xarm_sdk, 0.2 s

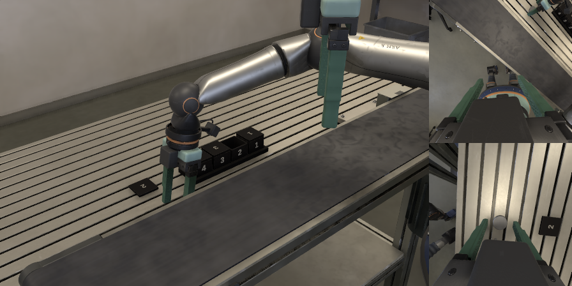R 605 -215 31, 13 13 -98, 73 -69 0, 58. L 348 -7 374, 0 0 -100, 0 -100 0, 80. Camera 415 558 638, 12 -86 -50, -99 -12 -2
right.set_servo_cartesian([605.5, -215.5, 31.2, 179.9, -10.5, 46.6])
right.set_gripper_position(611)
left.set_servo_cartesian([347.5, -7.1, 373.9, -180.0, 0.0, 0.0])
left.set_gripper_position(850)

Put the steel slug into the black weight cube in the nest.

right.set_servo_cartesian([605.4, -215.5, 20.2, 179.8, -10.6, 46.7])
